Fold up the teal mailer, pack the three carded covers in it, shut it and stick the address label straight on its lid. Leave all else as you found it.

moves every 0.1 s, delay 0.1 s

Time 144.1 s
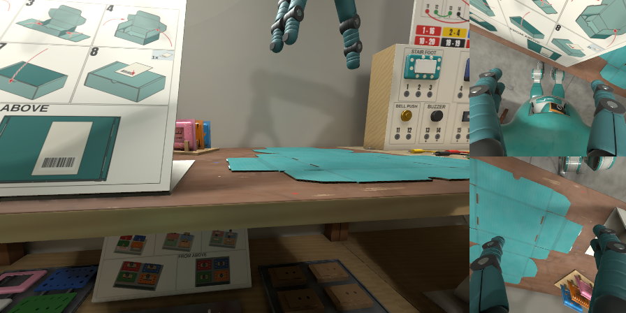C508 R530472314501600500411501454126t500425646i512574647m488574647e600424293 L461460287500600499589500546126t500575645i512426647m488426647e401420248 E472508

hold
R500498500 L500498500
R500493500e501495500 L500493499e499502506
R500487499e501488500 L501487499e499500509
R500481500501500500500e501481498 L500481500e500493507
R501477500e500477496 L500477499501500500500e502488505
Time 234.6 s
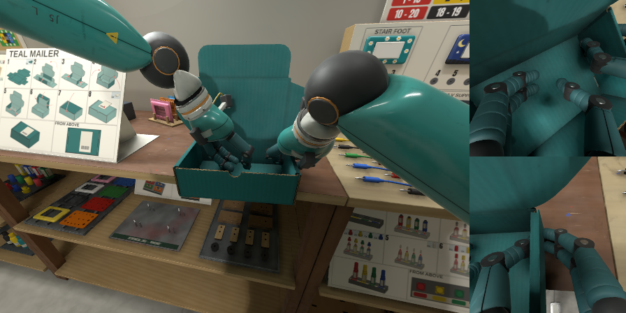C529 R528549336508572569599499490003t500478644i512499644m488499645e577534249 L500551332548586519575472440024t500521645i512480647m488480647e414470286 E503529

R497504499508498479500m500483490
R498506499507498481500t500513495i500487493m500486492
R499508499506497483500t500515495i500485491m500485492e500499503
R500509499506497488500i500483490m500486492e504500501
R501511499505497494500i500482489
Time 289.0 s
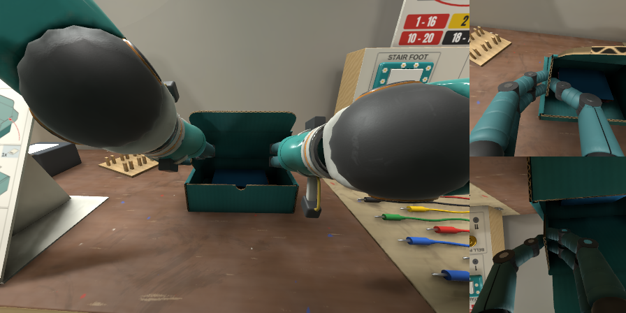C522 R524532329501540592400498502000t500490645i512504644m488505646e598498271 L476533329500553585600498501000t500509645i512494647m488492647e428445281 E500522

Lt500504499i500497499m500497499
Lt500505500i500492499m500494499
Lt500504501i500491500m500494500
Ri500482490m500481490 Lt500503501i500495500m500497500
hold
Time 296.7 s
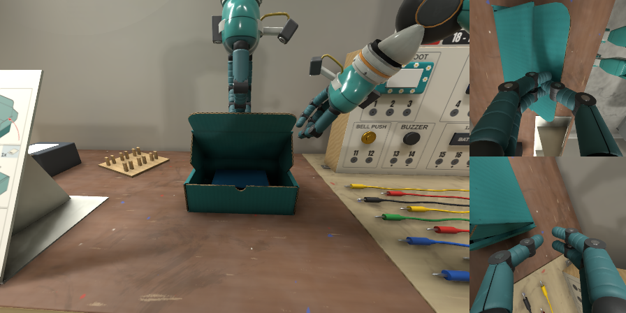C522 R536522347465575557539457581012t500485645i512514647m488514647e610497262 L501510324500600493499493400000t500498641i512498644m488497644e445439280 E500522

R491501516483517517500 L500481462501500500500t500485492e482470486
R491503515482518517500 L500480451502500500500t500491495i500508496m500508496e478467483
R490501515483518517500 L499482452t500497498i500503499m500503499e481471483
R490504515482518515500 L499496471498500500500t500503501i500499501m500498501e490489493
R490503516481518514500 L500508492495500500500t500504501i500498501m500497501e499505503
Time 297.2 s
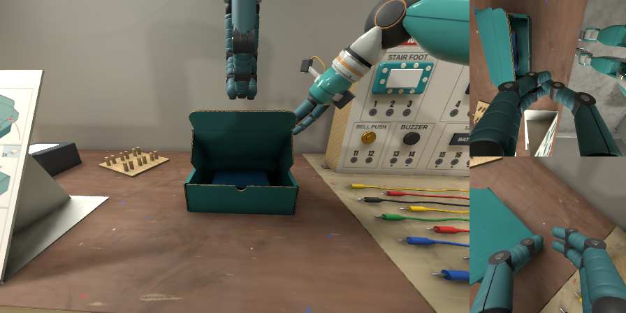C522 R531523355457579544572501570012t500485645i512514647m488514647e600499270 L500500304500600496499496400000t500500642i512496646m488496645e438424273 E500522

R489504517480519513500 L500516502494500500500t500504501e503512508
R489504516480519513500 L500516504495500500500i500498500
R487503515480519512500 L500510503496500500500
R487503515480519511500 L500504503496500500500
R486505515480519510500 L500503505497500500500
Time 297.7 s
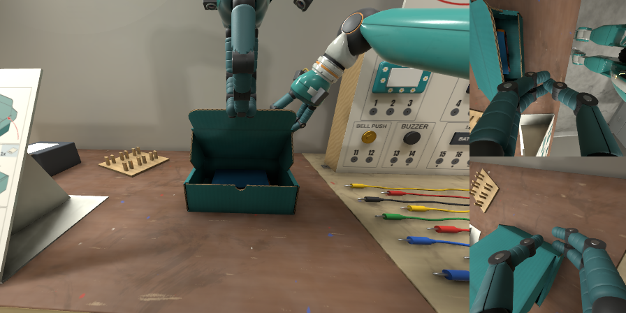C522 R524524363450582529585540533012t500485645i512514647m488514647e585495278 L500506304500599487499487401000t500502643i512495646m488494646e438428275 E500522

R484509514481517509500 L500504505497500500500
R474522509488511505500
R464536501
R462538492 L500501500
R465531487
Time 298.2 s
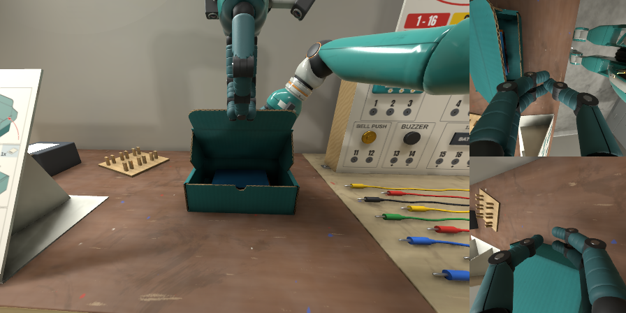C522 R510535367447582521584553505012t500485645i512514647m488514647e565492284 L500507305500599483499483401000t500503643i512494646m488494646e439431277 E500522

R475519485
R485508484
R494502489
hold
R500500500 L500500500m500501500
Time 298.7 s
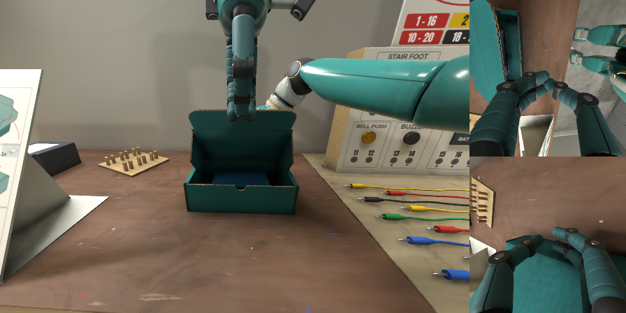C522 R500542360447582522584553505012t500485645i512514647m488514647e565502281 L500507306500599484499484401000t500503643i512494646m488494646e439431277 E500522

hold
Lt500500501i500501500
hold
R500500499499501500500 L499499506496501500500
R501500496499502500500e507500498 L498498517489502500500
R502500496500502500500 L498501521486502500500
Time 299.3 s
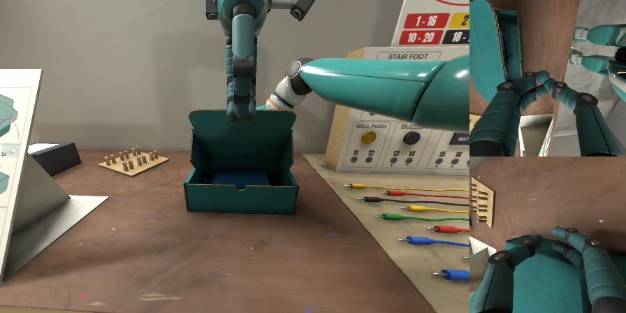C522 R500542360447582521584553505012t500485645i512514647m488514647e565502281 L500507306500598481498481402000t500503644i512494646m488494646e440432277 E500522

L500505516490501500500m500501500
R500501499 L500510507
L500514499504500500500t500499500
L499520495510500500500
L499523495515500500500t500498499
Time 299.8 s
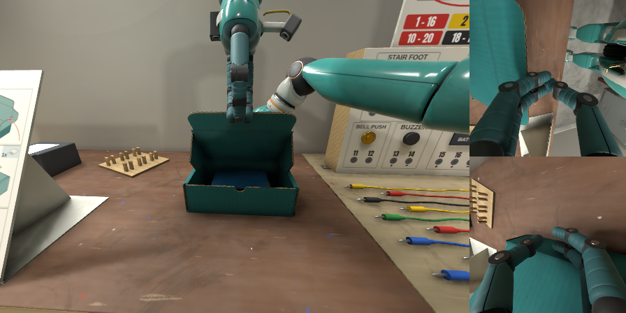C522 R501542359447582523585553504012t500485645i512514647m488514647e567502280 L500510312499595470496470405000t500504644i512497645m488497646e445442281 E500522

L500527496518500500500t500498499e488483493
L501530498519500499500
L501531502521500499500
Rm500498499 L501532506521500499500t500497499
L502528508520500499500t500498499i500496501m500498500
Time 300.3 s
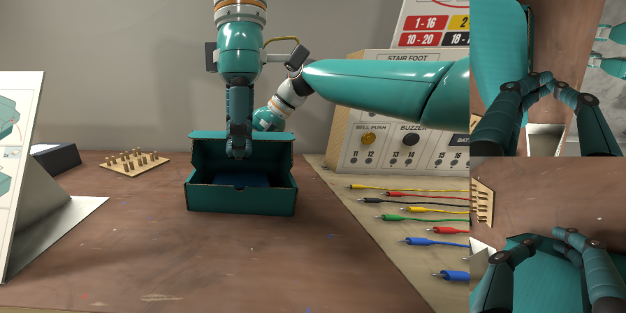C522 R501543359447582522585553505013t500485645i512514647m488515647e567502280 L500523309500600502497502400000t500505645i512498645m488497646e440433277 E500522

L502525510519500499500t500499499
L502521512516501499500e522494495
L501519515512501499500e520499498
L501515517508500499500e515504501
L500511517504500499500e507509504
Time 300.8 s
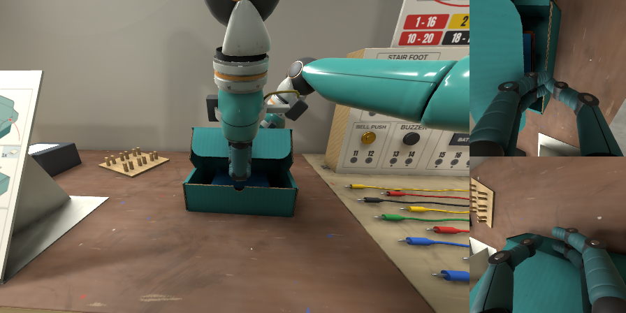C522 R501542359447582522585553504012t500485645i512514647m488514646e567502280 L500536316501594533497533406000t500504644i512496646m488495646e449430275 E500522

Rm500499500 L500505514502500500500e501508503
L499503507e500505502
L500499495499500500500
L500493481498500500500
L500483473495500500500
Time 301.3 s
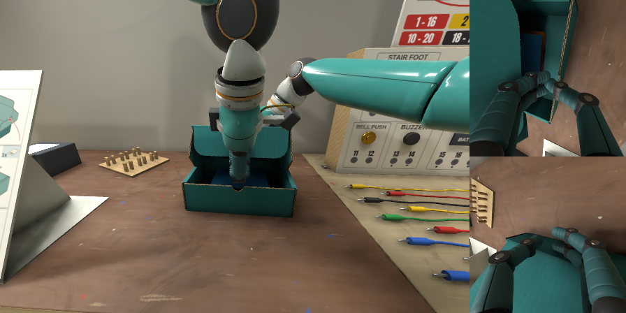C522 R501542359447582522585553504012t500485645i512514647m488513646e567502280 L500539320501593537497537407000t500504644i512496646m488495646e451432276 E500522

L499475471491500500500
L498469476490500501500
L498466483493500501500t500499500
L500472489
Rm500500501 L500487495i500501500
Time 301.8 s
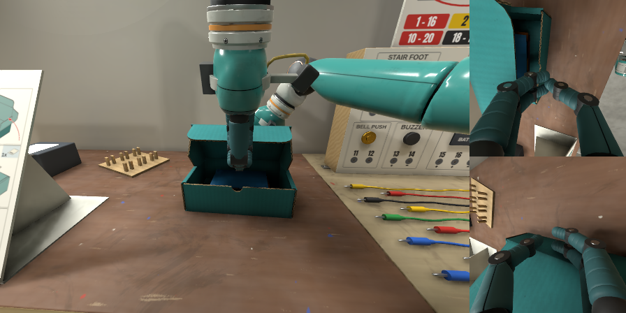C522 R501542359447582522585553503012t500485645i512514647m488513646e567502280 L500525308501597526497526403000t500504644i512495646m488495646e444423272 E500522

Rm500501501 L500498499499500500500
Lt500499500
hold
hold
R503500499500503500500 L500492494
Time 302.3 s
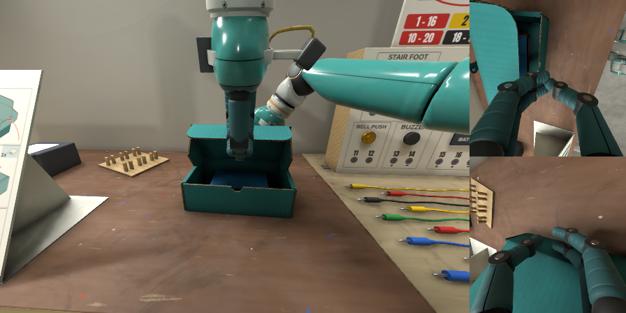C522 R501543359447582522585553503012t500485645i512514647m488514647e567502280 L500522306501597524497524403000t500504644i512495646m488495646e442422271 E500522

R505500498500506500500 L499484490t500506501i500495501m500495501e498488491
R504500498 L499476498499501500500t500517502i500484501m500485501
Rm500500499 L499474510498501500500t500523501i500484500m500480501
R500501500 L499477518497501500500t500520500i500482500m500482500
L499482522497502501500
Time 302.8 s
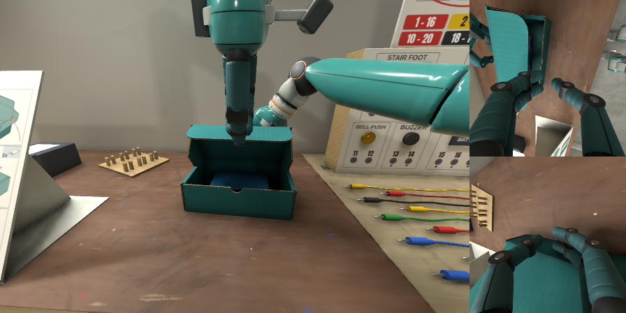C522 R502542358448582525585553499012t500485645i512514647m488514647e570504279 L499513306501597523496523403017t500518646i512484647m488483647e439419268 E500522

Rm500501500 L501489526498502501500t500505500
L502495529498502500500
L501502532498502500500
L500507533498502500500e510519512
L501513523
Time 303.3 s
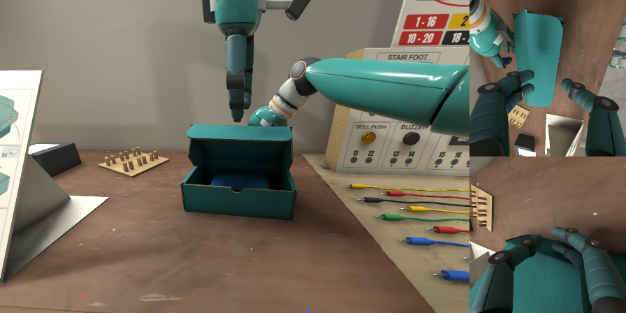C522 R502543358449582525585553499012t500485645i512514647m488514646e570504279 L500507320502598518492518402040t500529645i512472647m488472647e439425273 E500522

L501516510
L500515503
L500513502
L500512501503500500500
L500512500506500500500
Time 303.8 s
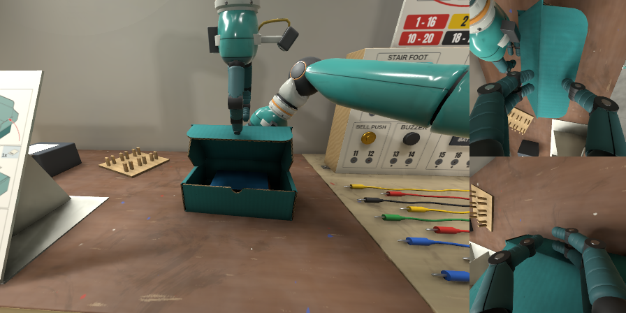C522 R502543358448582525585553499012t500485645i512514647m488514646e570504279 L500515327502598517491517402040t500529645i512472647m488472647e442432276 E500522

L500511499514500499500
L501511498521500498500
L501512498521500498500
L501514499516500498500e521485489
L501516501509500498500e518495495
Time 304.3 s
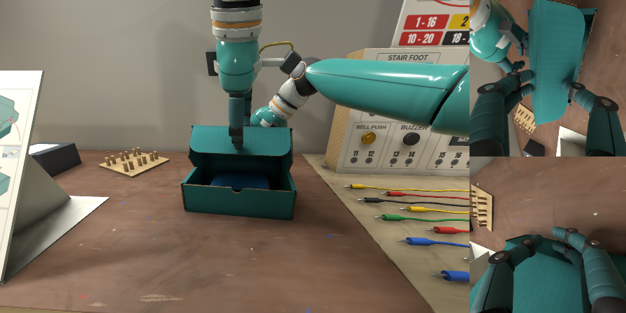C522 R502543358448582525585553499012t500485645i512514647m488514646e570504279 L500521327503590543492543410040t500529645i512472647m488472647e445425273 E500522

L500517501504500499500e511504501
Rm500500501 L500516501500500500500
L500516501498500501500
Rm500499500 L500514500
R500500500 L500513498500500500500
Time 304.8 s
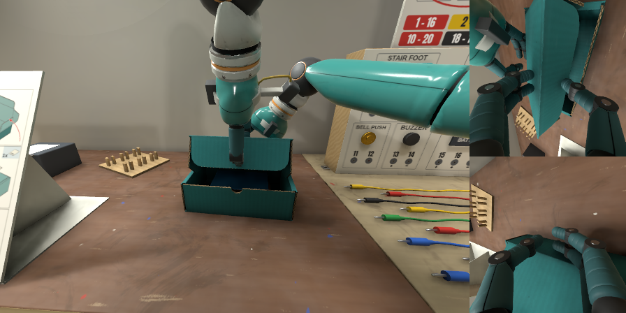C522 R502543358449582525585553499012t500485645i512514647m488515647e570504279 L500529327504587549492549413040t500529645i512472647m488472647e451426273 E500522

L499512498
L499511498501500500500e499508505
L500510497m500501500e496509506
L500509496501500500500i500501499e496509506
L500508496501500499500t500497500
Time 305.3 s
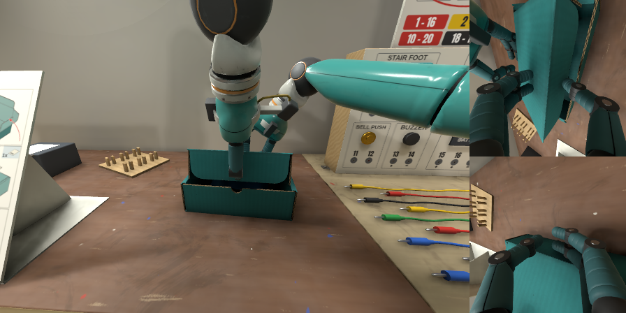C522 R502543358448582525585553499012t500485645i512514647m488514647e570504279 L500534326504587550492550414043t500531646i512471647m488471647e451430275 E500522

L500506497501499499500t500496499i500503499m500503499
L500504498t500492498i500506499m500506499
Lt500493498
hold
L500501500
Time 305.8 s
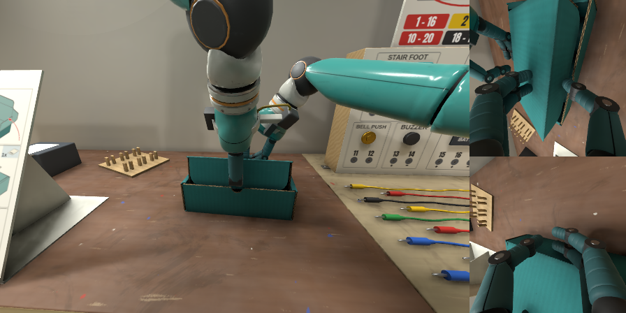C522 R502542358448582525585553499012t500485645i512514647m488514647e570504279 L500536324505586551493552415043t500530645i512470646m488470647e450431276 E500522

L500501500499500501500t500496499i500505499m500505499
L498502497496501501500t500499500i500502500m500502500
L497503495493503501500t500501500i500499500m500499500
L498504495491502501500t500502500i500498500m500498500
L498506495490500501500t500503500i500498500m500497500
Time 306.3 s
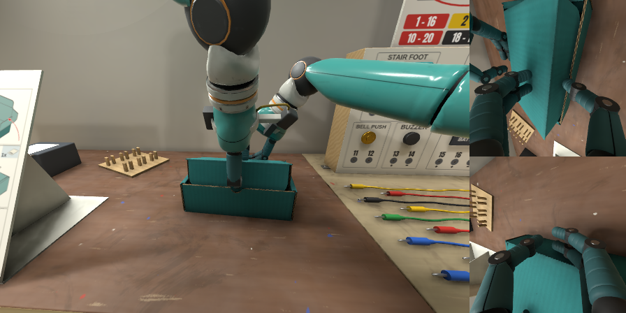C522 R502542358448582525584553499012t500485645i512514647m488514647e570504279 L499537323505588547491547412046t500531645i512469647m488468647e449431276 E500522

L499510494492500501500t500504500i500498500m500498500
L499511495494500501500
L499512496495500501500
L499513497
L500511498498500500500i500502499
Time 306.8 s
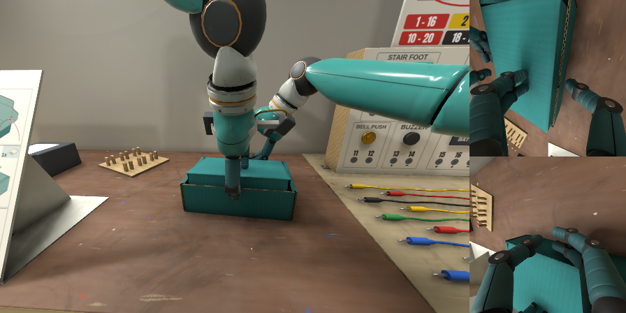C522 R502543358448582525585553499012t500485645i512514647m488514647e570504279 L499541320504593536490536407054t500535645i512463647m488463647e448435278 E500522

L500509499i500503499e504504502
Lm500503499
L500503500
Li500502500m500504499
Li500502500m500503500
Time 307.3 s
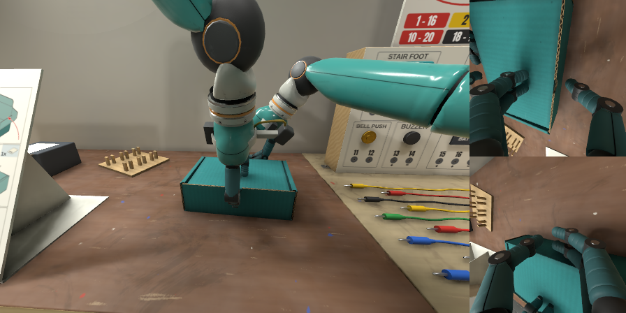C522 R502542358448582525585553499012t500485645i512514647m488514647e570504279 L499544320504594535489535407054t500535645i512465646m488464646e449436278 E500522

hold
hold
R503479503t500491500i500509500m500509500 L500489500t500492500i500508500m500508500
R508459505502499500500 L497476498499498499500t500488500i500511500m500512500
R516457501513489499500 L482468493498490494500t500488500i500511500m500512500
R523474494523479498500 L466472485496482489500t500488500i500511500m500511500
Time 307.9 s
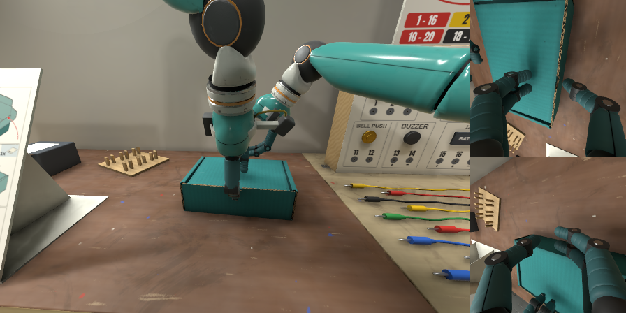C522 R504533359448582526585553500024t500479645i512520647m488519647e572500280 L499539320504594534491535407041t500529645i512471646m488471646e447433277 E500522

R526482492529476496500 L459473482495478487500t500489500i500511500m500511500e450474481
R526482493532475495500 L457473481495477486500t500495500i500510500m500506500e447475476
R524485493532476494500 L458474481494478486500t500496500i500504500m500504500e440487476
R524492492532478492500 L456478481492477487500t500499500i500499500m500501500e433498475
R523491493533479491500 L456477482492477488500t500494498i500502499m500504499e435503470
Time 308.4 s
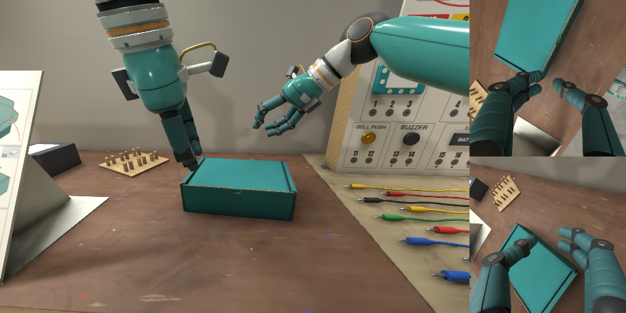C522 R516522356440568541575531558030t500476645i512523647m488523647e591505272 L478525310515594530534524409014t500516645i512485646m488484646e419421267 E500522

R522492493534480490500 L458478482493477488500t500499500i500502500m500503500e436509465
R521499493534482489500 L458481481492477488500t500496498i500503499m500503499
R520501493534484487500 L457482481491477488500t500491497i500507498m500506498
R519504493534485486500e523510475 L457484482490478488500t500500501i500499500m500500501e450521456
R518506493535486485500 L458485482490478489500t500498500i500502500m500502500e455524454
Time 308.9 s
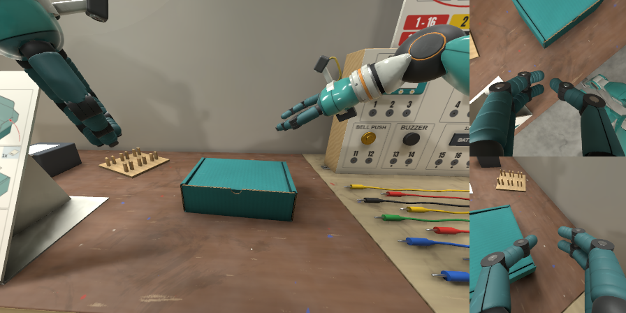C522 R528519352434549557550472582030t500476645i512523647m488523647e606511258 L456513300525594525572499431004t500510643i512488645m488488645e386426247 E500522

R517510493535488484500 L457486481489478489500t500506502i500497502m500497501
R515508494533491485500 L460486483490479490500t500505501
R509507496521495490500 L476493490493487494500m500498501
L492498497
hold
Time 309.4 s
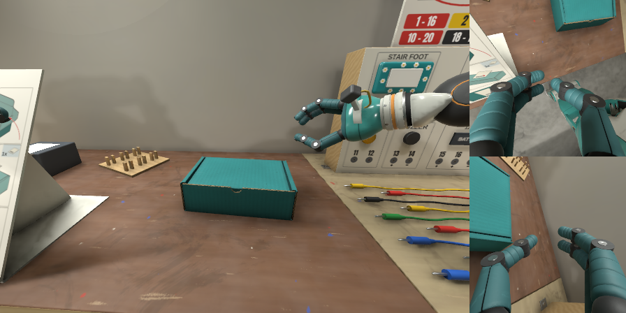C522 R536522349432530567522421558030t500476645i512523647m488523647e614516246 L436506291535592520589475463009t500513645i512487647m488487646e368438224 E500522

hold
R500500500
hold
B500502503
B502506510
